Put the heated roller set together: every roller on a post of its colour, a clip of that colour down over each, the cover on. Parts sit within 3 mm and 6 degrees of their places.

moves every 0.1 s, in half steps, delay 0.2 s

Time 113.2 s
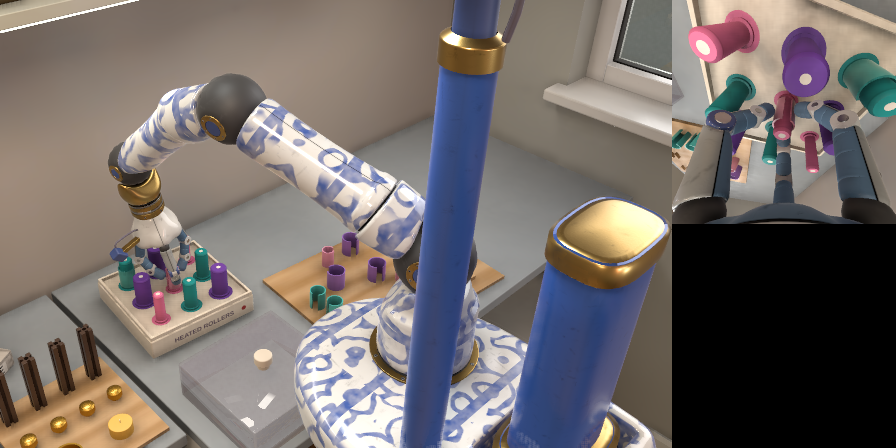C535 R429727531517598507457501591033t500476646i522512646m479512646e469617482

hold
R500498500
R500496500
hold
hold
hold
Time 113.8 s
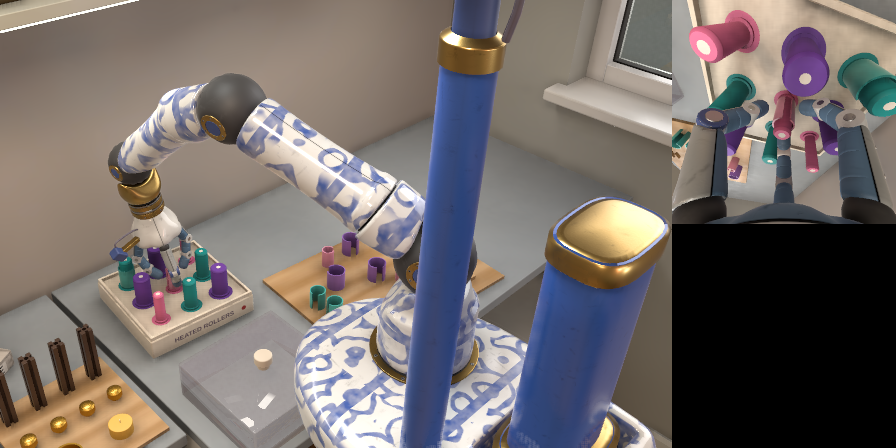C535 R429727531517598507457501590040t500472646i524514646m476514646e469617482

R502498499496500509500i498499499m502499499
R503498501492500518500t500505499i493496498m507496498
R503498501491500524500t500504500i496498500m504498500
R501498502492500521500t500508501i493496501m507496501
R500498500494500513500t500501500i500500501m500500501
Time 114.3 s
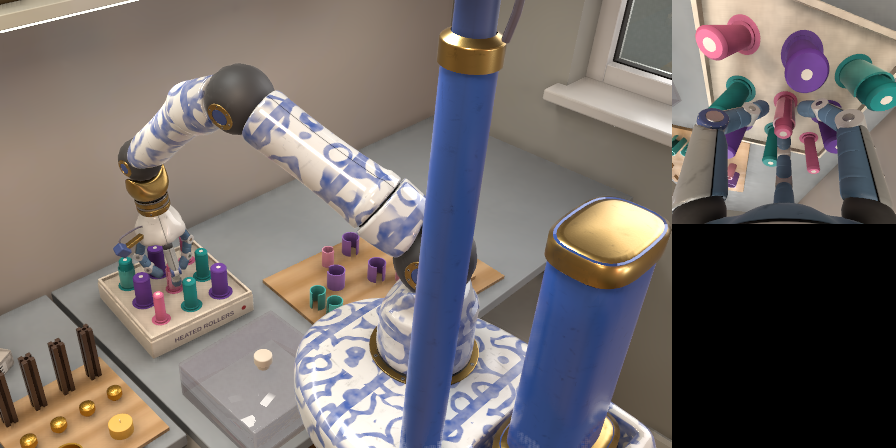C535 R429726531506600503457500590032t500475646i520512645m480511645e473612486

Rt500507498i491495496m509495496
Rt500503500i498499500m503499500
Ri497498501m499501501
R500502500t500499500i499499500m502499499
R500504500t500506497i490494495m511493494
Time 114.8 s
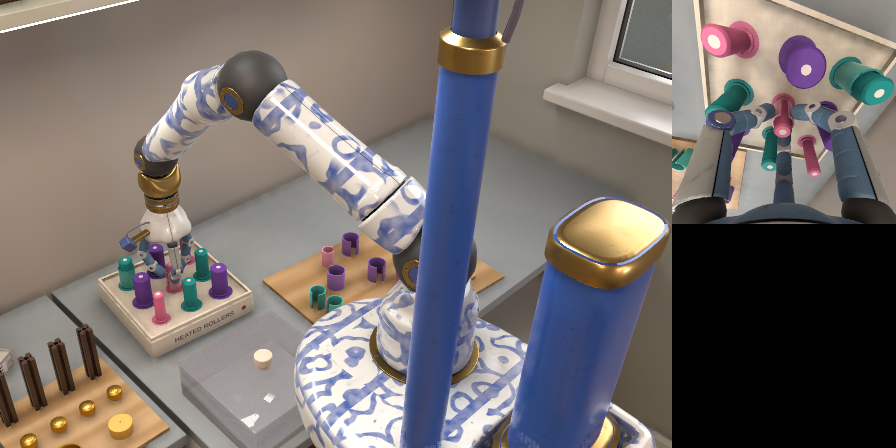C535 R428726531500600500457500590023t500480646i516509645m483510646e475611488

R500514500t500511494i485491490m517490490
R500520500t500509496i489494494m512493494
R500516500m512493494
Rt500507497i491496496m510494495
R500506500t500502499i497498499m503498499
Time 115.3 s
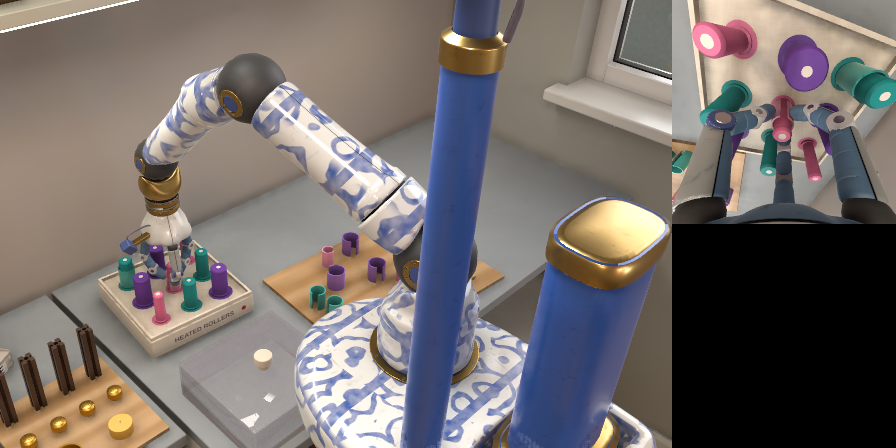C535 R428728531500600500457500591020t500481645i514508644m484509645e475612488

R500500500t500499500i501500500m499500500
R502500499t500499500m499501500
R502498499t500498500i501501500m499501500
Rt500498500i502501500m498501500
Rt500496500i503502500m497501500
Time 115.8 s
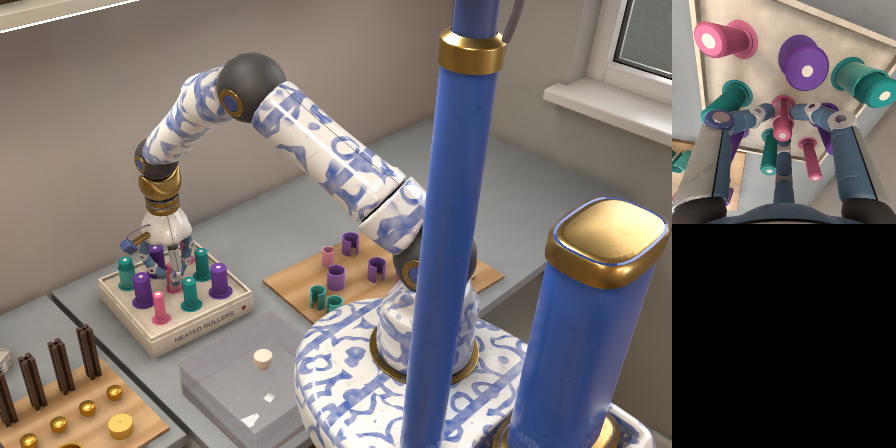C535 R428728531500600500457500590024t500479645i516509645m483510645e475611488

Rt500498500
Rt500498501i504502501m497502501
R500496500t500498501i504503501m497502501
R500476500t500497501i504503501m497502501
R500456500t500499501i501501501m499501501
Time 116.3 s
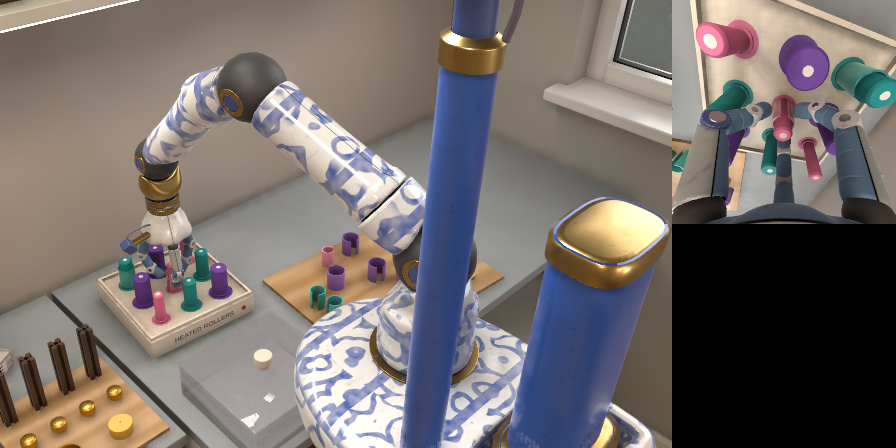C535 R428727531500600500457500590032t500475646i520511645m479512646e475611488

R505442501i501501501m499500501
R517444506
R546460519500496500500
R576478534500492500500
R600496543500488500500
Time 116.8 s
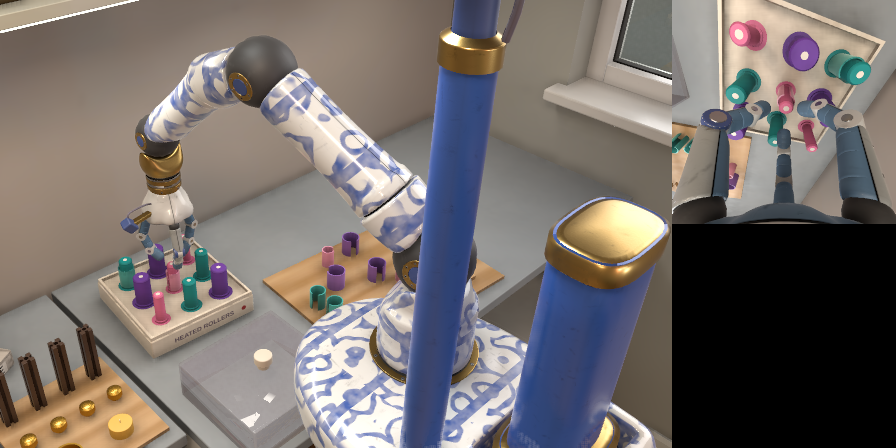C535 R433715532500600500456500590036t500474647i522513646m477513647e481603487

R611508546500484500500
R614516547499482498500
R614522547499482498500
R614524547499482498500
R615524549500482500500
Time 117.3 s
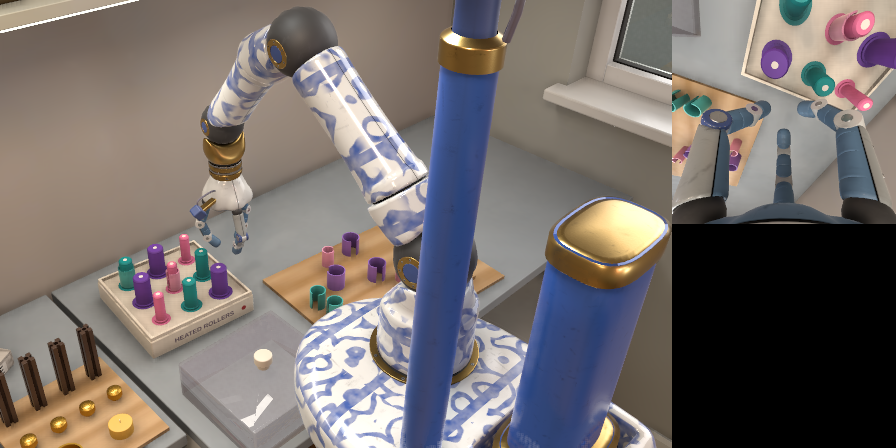C535 R461717545500600500444500583036t500474647i522513646m477513647e494597496

R615524549500484500500
R612524548500484500500
R609524547502484499500
R600526543502486499500
R577528531499492498500
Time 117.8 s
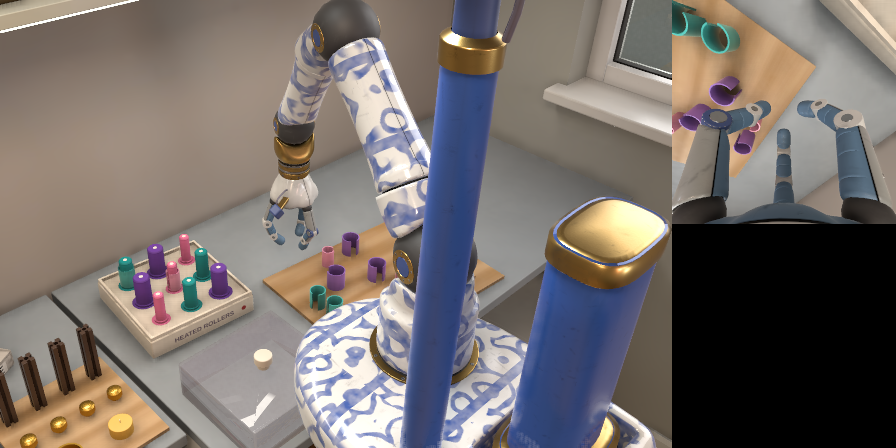C535 R491724558499600500432499573036t500474647i522513646m477513647e510598508

R547526521
R522516510
hold
hold
hold
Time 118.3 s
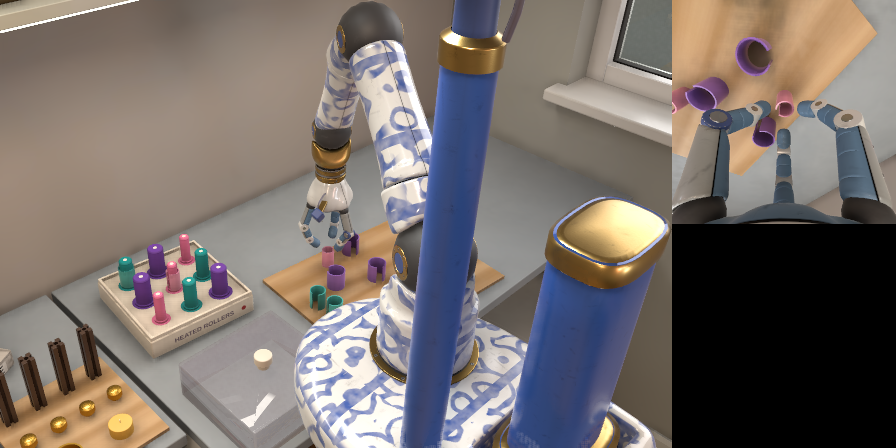C535 R503729563500600499429500571036t500474647i522513646m477513647e516601513

R496516500502498499500
R493532500t500503500i498499500m503499500
R496536500t500505500i496497500m505498500
R497528499t500505500m505497500
R500514500t500505500i496497500m505497500
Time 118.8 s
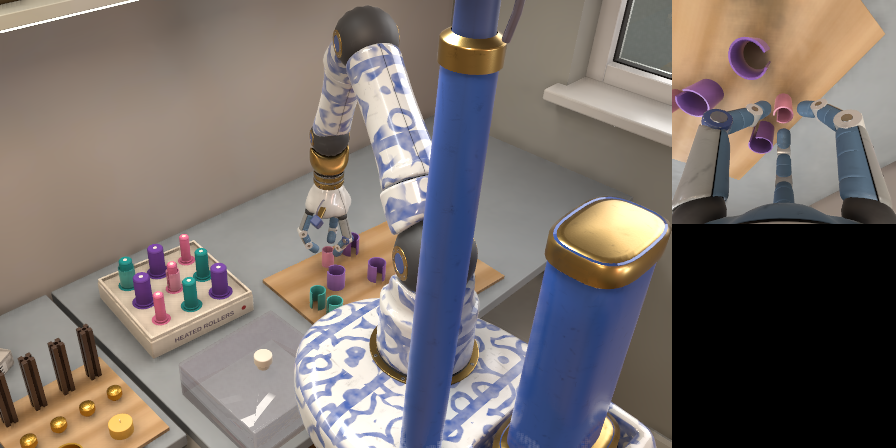C535 R502733563500600500429500570034t500475647i522513646m478512647e514603515

Rt500505500i496498500m505497500
Ri496498500
Rt500503498i497498498m505497497
R499496498t500507496i491495495m510493494
R498478497t500510494i488493493m514491491
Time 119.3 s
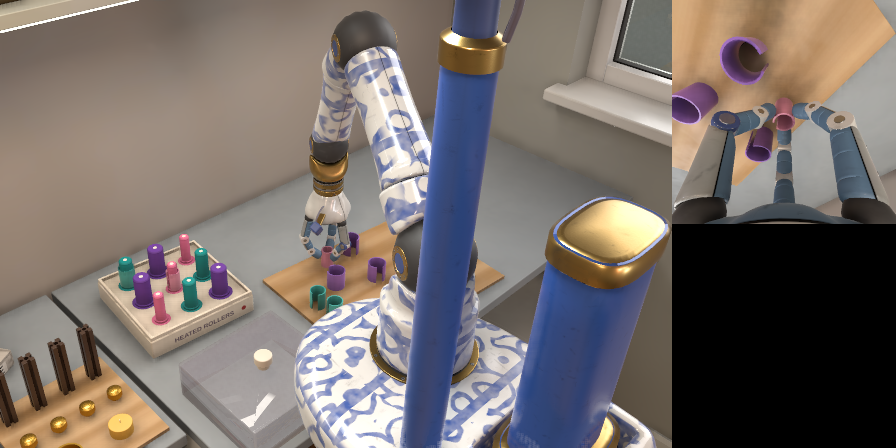C535 R502736563500600500429500570023t500481647i517510647m483510648e514606516

R492456491t500511495e494470474
R470440476m513491493
R446436460
R424442445t500511495i488494494m513490492
R410454434t500513494i486493492m515489491
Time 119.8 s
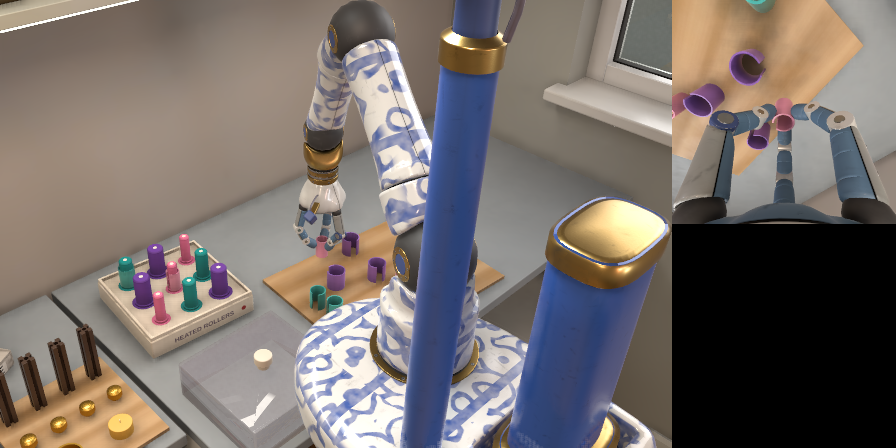C535 R496724558500600501429499570020t500482646i516509645m485510646e511597508

R401466431t500514493i484492491m517488489
R399472427t500513494i486493493m515489491
R396476426t500511495i489494495m513490492
R396480426t500510496i490494496m512491493
R397482428i490494495
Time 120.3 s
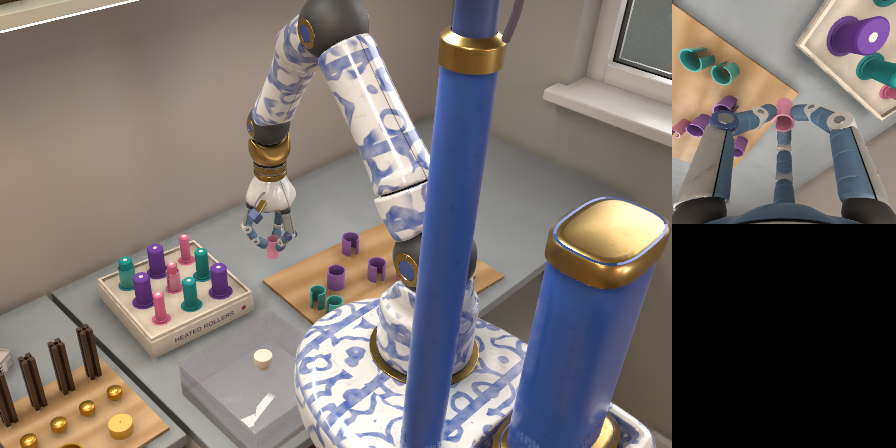C535 R470715539501600501429500570020t500482646i515509645m484509646e500591493

R397480428
R398480425
R398482425
R401484431
R409488435
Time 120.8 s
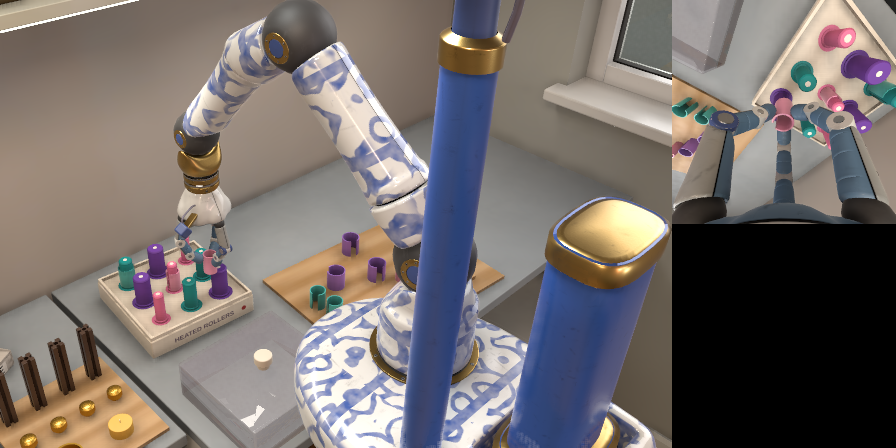C535 R443710520501600500429500570020t500481646i515508645m484509646e489591481

R431498450t500511495m512490493
R453508467
R477508485
hold
hold
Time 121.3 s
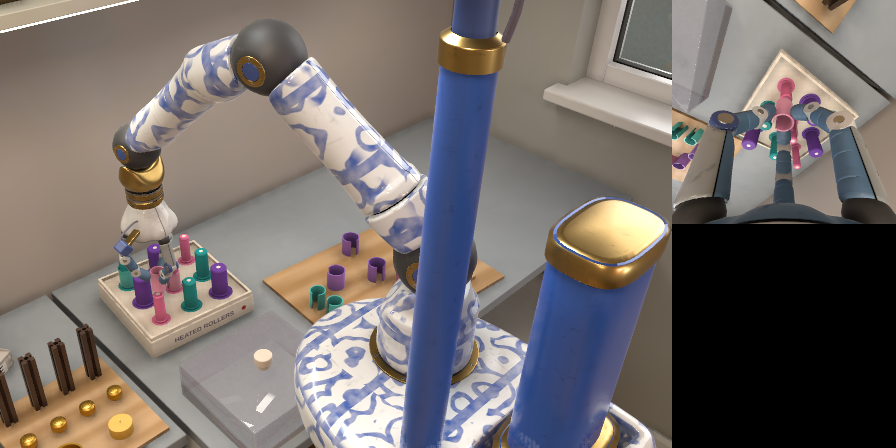C535 R427710508501600500429501570020t500481646i515508645m484509646e482595475

hold
R497526502499500498500
R498554504498500497500
R498572504
R500572500
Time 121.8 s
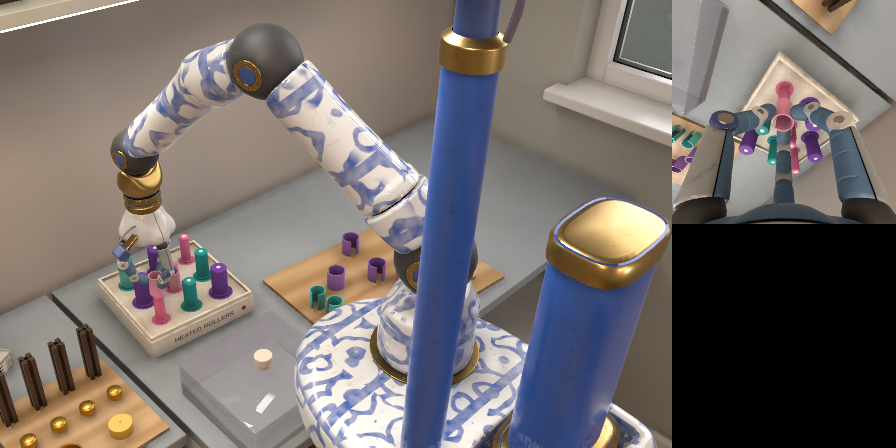C535 R426715508502600499429502570020t500481646i515508645m484509646e479599477

R500562500t500513494i489493494m515490491
R498544501t500514493i487492493m516488490
R500522500t500513494i489493494m514489491
Rt500509496i493496497m509493495
R500506500t500503499i498499499m503498499
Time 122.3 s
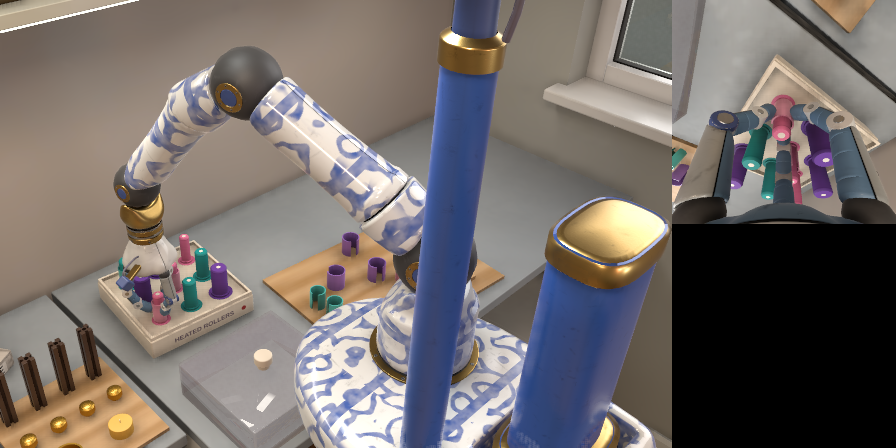C535 R426728508502600499429502570019t500481646i515508645m484508645e474606479

R500502500t500499500i501500500m500500501
R500500500t500499500i501501500m499501500
R500498500t500498500i502501500m499501500
Rt500498500i502501500m498501500
Rt500494500i506503501m494503500
Rt500494500i506504501m494504500
hold
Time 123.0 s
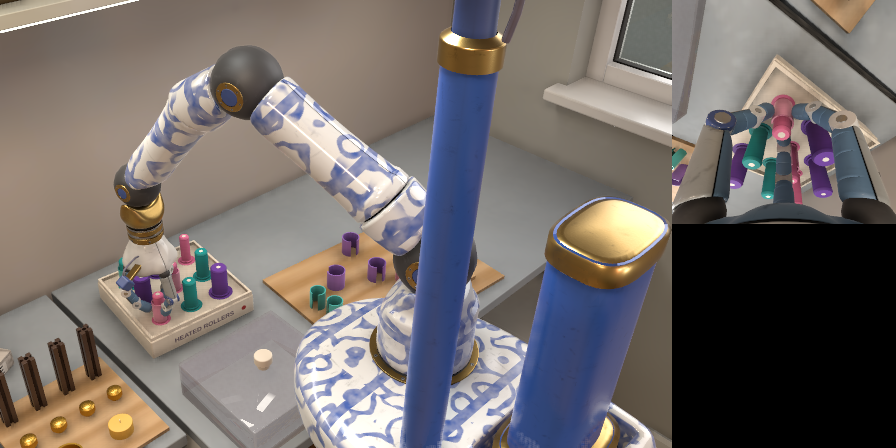C535 R426727508502600499429502570025t500478646i517510645m482510646e474606479

R500494500i503502501
R500474500i502501501m499501501
R503450501501500497500t500496501i504502501m497502501
R511440503i505503500m496502500
R524444509t500496500m497502500
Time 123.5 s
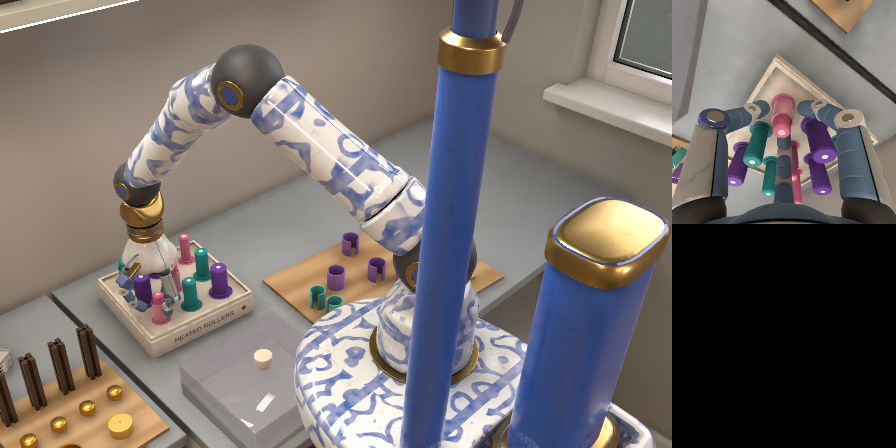C535 R426724508502600499429502570038t500473646i523513646m476514646e476603478

R556462525500496500500t500498500
R587482542500492500500
R608500550500488500500
R618510554498484501500
R620516554498482501500
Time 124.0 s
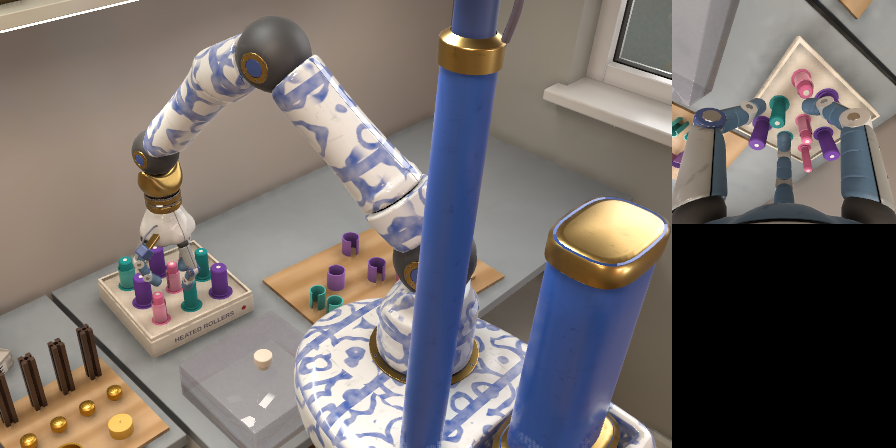C535 R437714513503600500427502568047t500468647i528516646m473516647e485594479

R618520554500484500500
R618522554500484500500
R618522554500484500500
R620524554500484500500
R618524554502484499500
